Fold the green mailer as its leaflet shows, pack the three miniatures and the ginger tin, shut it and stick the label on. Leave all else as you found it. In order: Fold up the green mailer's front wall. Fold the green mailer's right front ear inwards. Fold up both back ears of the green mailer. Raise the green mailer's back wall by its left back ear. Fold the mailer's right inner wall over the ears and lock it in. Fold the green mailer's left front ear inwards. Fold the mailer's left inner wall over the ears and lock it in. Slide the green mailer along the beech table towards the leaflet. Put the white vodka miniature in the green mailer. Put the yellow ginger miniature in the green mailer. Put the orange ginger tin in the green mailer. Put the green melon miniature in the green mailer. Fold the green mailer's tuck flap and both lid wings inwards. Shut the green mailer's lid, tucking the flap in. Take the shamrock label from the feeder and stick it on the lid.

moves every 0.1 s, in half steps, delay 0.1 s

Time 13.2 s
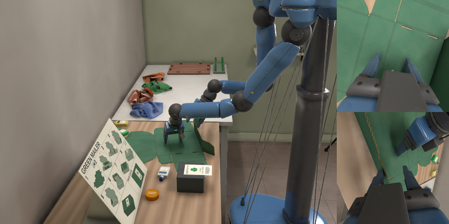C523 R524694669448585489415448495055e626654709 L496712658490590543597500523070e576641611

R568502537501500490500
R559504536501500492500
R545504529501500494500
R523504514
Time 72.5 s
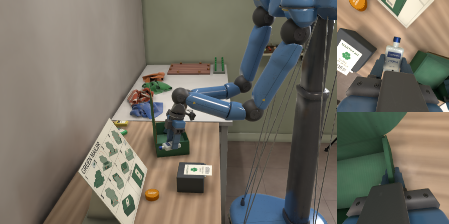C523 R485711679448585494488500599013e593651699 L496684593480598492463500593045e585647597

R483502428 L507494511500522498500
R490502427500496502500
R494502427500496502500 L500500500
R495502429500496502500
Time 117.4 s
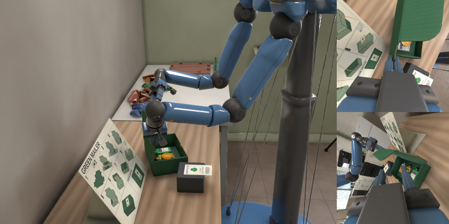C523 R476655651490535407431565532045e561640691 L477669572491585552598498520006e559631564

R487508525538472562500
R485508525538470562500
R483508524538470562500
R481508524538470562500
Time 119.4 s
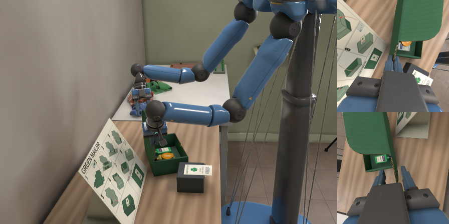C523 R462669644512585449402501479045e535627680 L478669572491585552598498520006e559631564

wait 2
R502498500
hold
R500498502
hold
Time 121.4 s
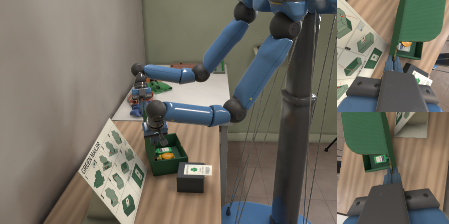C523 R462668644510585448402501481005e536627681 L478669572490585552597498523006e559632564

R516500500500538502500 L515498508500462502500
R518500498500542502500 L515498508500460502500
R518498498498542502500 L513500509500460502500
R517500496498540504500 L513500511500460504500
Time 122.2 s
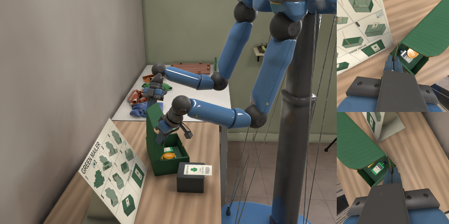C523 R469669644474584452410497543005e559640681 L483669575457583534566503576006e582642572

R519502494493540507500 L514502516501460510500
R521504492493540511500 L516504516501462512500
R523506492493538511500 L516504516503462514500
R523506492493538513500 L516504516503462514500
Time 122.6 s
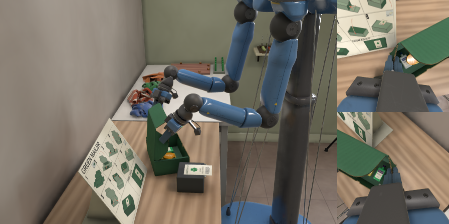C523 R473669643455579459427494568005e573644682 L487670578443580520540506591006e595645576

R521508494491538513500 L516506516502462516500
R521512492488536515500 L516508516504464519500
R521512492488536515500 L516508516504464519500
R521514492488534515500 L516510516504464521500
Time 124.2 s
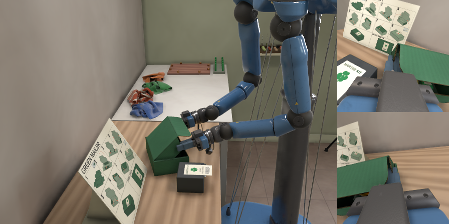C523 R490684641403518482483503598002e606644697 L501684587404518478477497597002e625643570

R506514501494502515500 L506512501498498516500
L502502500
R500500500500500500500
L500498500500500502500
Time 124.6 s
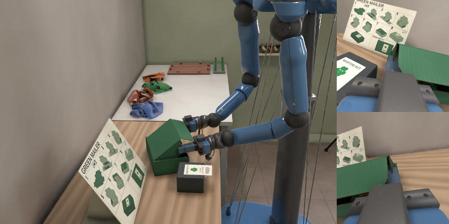C523 R491686641402508482483505598002e604644696 L503687587403509477476496597002e623644570

L500498500
hold
R500500500500500500540
R500500500500500500540
R500500500500502500540
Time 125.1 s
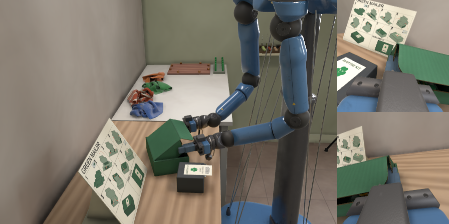C523 R491686641402508482482504598002e604644696 L503687587403508477477496597002e623644570

R500500500500502500540
R500500500500500500540
R500500500500500500540
R500498500500500500534
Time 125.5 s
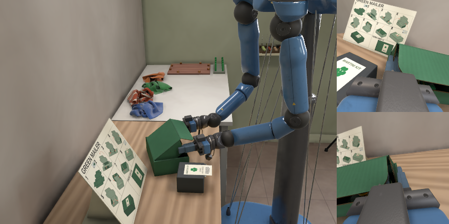C523 R491686641402508482483504598033e604644696 L503687587403508477477496597002e623644570

R500498500
hold
hold
R504500500
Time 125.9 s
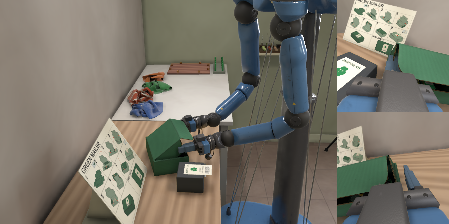C523 R491686641402508482483504598060e604644696 L503687587403508477477496597002e623644570

R523500506500500498500
R545500513503502494500
R550502519506506485500
R546504525509510473500
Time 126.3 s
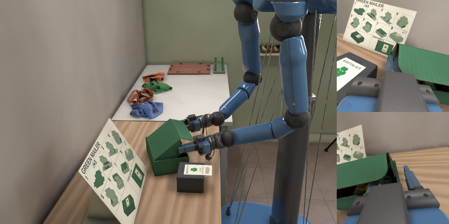C523 R498687643402512484484503599060e607643699 L503687587403508477477496597002e623644570

R537504534510514465500
R514502562506520460500
R493496584504524458500
R488486575510514461500
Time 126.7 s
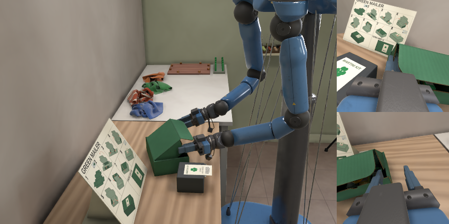C523 R503687654408539498498501600060e613640706 L503687587403508477477496597002e623644570

R490476553516500463500
R494466523521484470500
R495460493524468478500
R496458477526458483500
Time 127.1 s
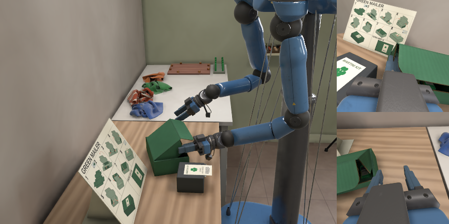C523 R501681663420560500492489599060e619640700 L503687587403508477477496597002e623644570

R499456474528454483500
R499458472528454485500
R499462470528454485500
R501466468528456485500
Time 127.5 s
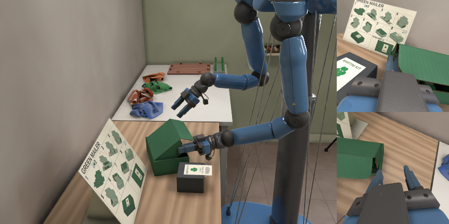C523 R501671657431571488457473586060e615641696 L503687587403508477477496597002e623644570

R501470468528456485500
R502478464528456485500
R502484460528456485500
R504490458528456483500
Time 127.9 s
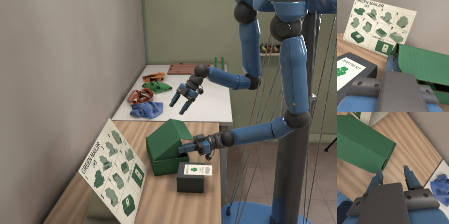C523 R501666649444581483429464560060e604644691 L503687587403508477477496597002e623644570

R505494456526456483500
R507498452526456485500
R507504450526456485500
R507504450526456483500
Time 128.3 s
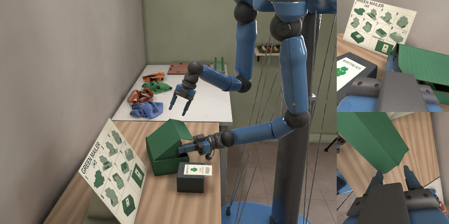C523 R502665639461591485410465524060e590646685 L503687587403508477477496597002e623644570

R505504450528456483500
R503512456526460487500
R500524462519464488500
R499532474513476491500
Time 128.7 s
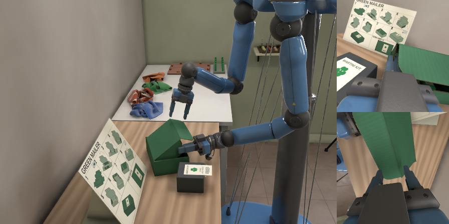C523 R503667629475597494404475488060e578644676 L503687587403508477477496597002e623644570

R495534489
R494526497
hold
hold
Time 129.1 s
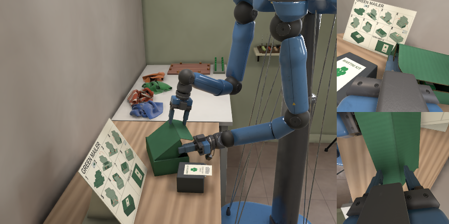C523 R502673626478598496405478480060e575644674 L503687587403508477477496597002e623644570

hold
L500498500500500500540
L500498500500500502540
L502500500500500502540
L500498500500500502540
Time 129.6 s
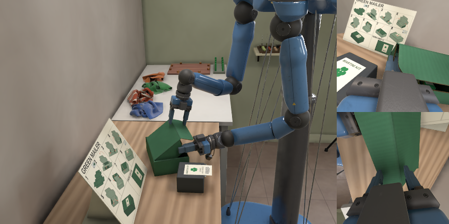C523 R502673626478597496405478480060e575644674 L503687587403509477477496597002e623644570

L500498500502500500540
L500498500502500500540
L502500500500500502540
L500500500500500502540
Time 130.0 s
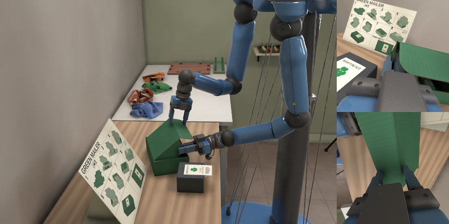C523 R502673626478597496405478480060e575644674 L503686587403509477477495597019e623644570

L500498500500500500540
L500500500500500500536
hold
hold
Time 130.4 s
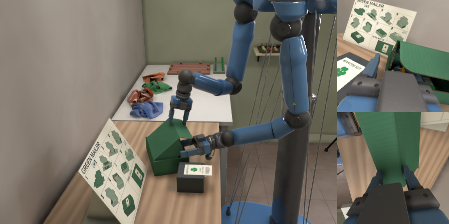C523 R502673626478597496405478480060e575644674 L503687587403508477477495597076e623644570

hold
L518500500500498496500
L542502500501496490500
L557502496502492478500
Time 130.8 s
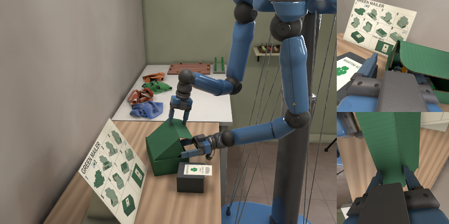C523 R502673626478598496405478480060e575644674 L504687587403509477476496597083e624643569

L562502486504486464500
L555500459509480457500
L540494428514476459500
L521488416516478459500
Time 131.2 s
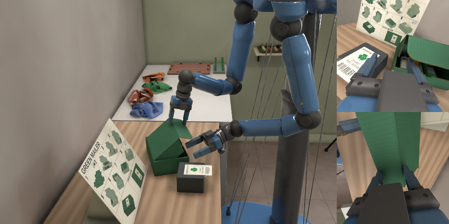C523 R502673626478597496405478480060e575644674 L517687582411533468466499594083e632640561

L506482420517486457500
L484478442516500461500
L459476470515514467500
L441474488517524472500
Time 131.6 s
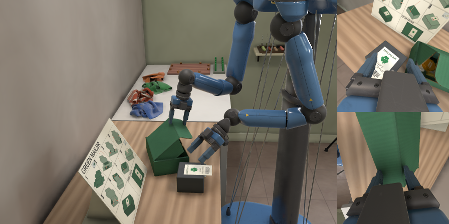C523 R502673626478597496405478480060e575644674 L518683566429562466457500590083e638639573

L432472495517530470500
L426474500520532466500
L416480517522528466500
L408490535523522468500
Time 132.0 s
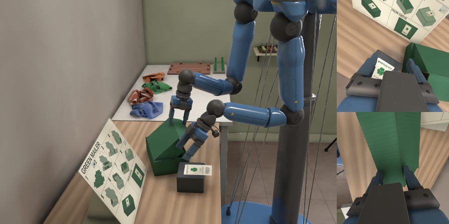C523 R502673627478597496405478480060e575644674 L504677564441580489475495597083e616645579

L408500549521514470500
L413506559521508472500
L415510563521506474500
L415510563519504476500
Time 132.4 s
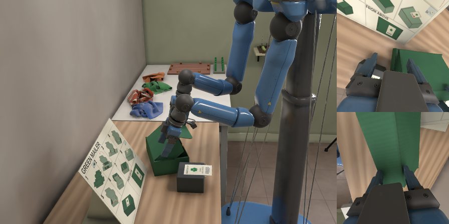C523 R502673626478598496405478480060e575644674 L484677574461591510485483597083e584643576

L423514564519504476500
L435522564518504478500
L455532562514502483500
L474540560511502489500
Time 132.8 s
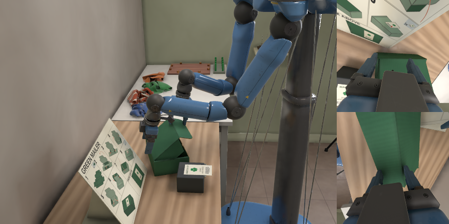C523 R502673626478597496405478480060e575644674 L467681588479595524484472595083e558632577

L488544557509502491500
L495544552507500493500
L499546544505500494500
L502544536505500494500
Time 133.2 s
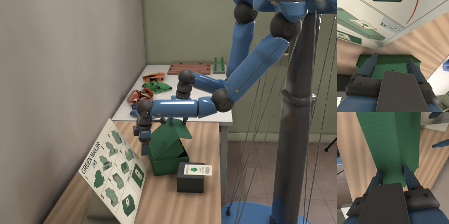C523 R502673626478597496405478480060e575644674 L462690601487594531482467593083e549626580

L505538525503500494500
L509534513
L509532509500500498500
L511528507500500496500
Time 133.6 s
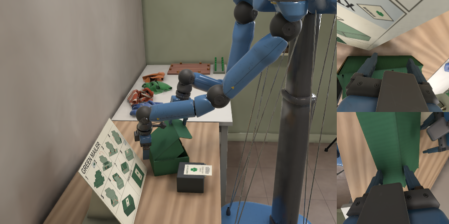C523 R502673626478598496405478480060e575644674 L463699607491594533481466592083e546623582

L506514505
L502504502
L500500500
hold
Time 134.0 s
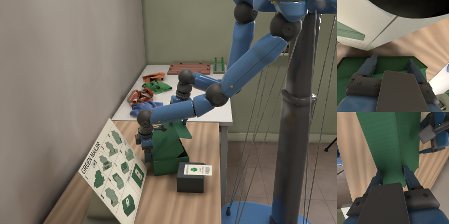C523 R502673626478598496405478480060e575644674 L465703608493594533480466592083e544622583

R498502500
R492508497500500498500
R487512493500500496500
R485516492501500494500
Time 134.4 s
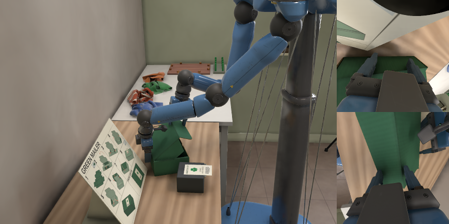C523 R501674626479598496404479480060e575643673 L465703608493594533480466592083e544622583

R485518494501500494500
R485518494500500496500
R484518496500500496500
R484518496500500496500
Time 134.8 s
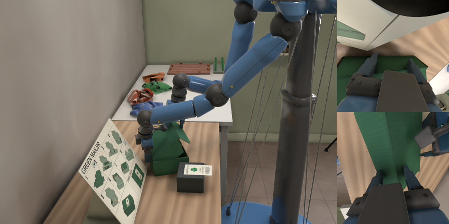C523 R498678625483599496404483480060e571642671 L465703608493594533480466592083e544622583

R482518496502500496500
R482520496
R484522496500500500500
R486522497
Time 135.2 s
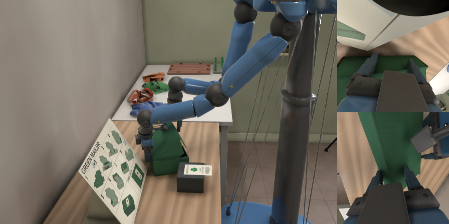C523 R495682624486599498403486479060e568641669 L465703608493594533481466592083e544622583

R490524499498500504500
R496524500497500512500
R502524500496500518500
R504522500496500520500
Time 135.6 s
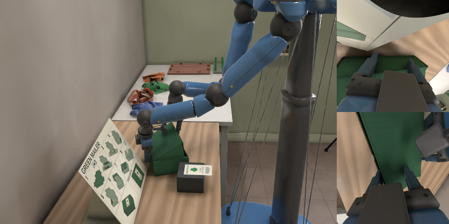C523 R494687624481598496404481479061e569642670 L465703608492594533480466592083e544621583

R506522501496500522500
R506520501494500523500
R508518501494500521500
hold
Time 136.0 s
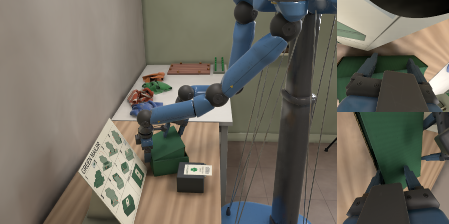C523 R495690624467594493408467480061e578644675 L465703608493594533480466592083e544622583

hold
hold
R508504503503502494509 L495478491500500502500
R514506503504502484500 L492456481499500506500
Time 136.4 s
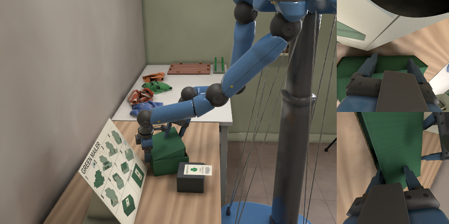C523 R496692624463593492410462480061e581645677 L465702608493594533480466592083e544622583

R516508504505500474500 L491444469497500508500
R514506503507500469500 L498444458495498508500
R512510503508500465500 L511454431491498509500
R508514501508500465500 L526466408485498510500
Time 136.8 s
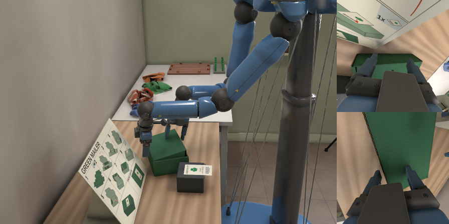C523 R498693625481598496404481479070e575644674 L464690599487594530482468593083e550626580

R504518500507500473500 L535472397483498510500
R502518500504500482500 L537472395483498510500
R502512500 L537472397483498510500
R502504500500500496500 L535474401483498508500
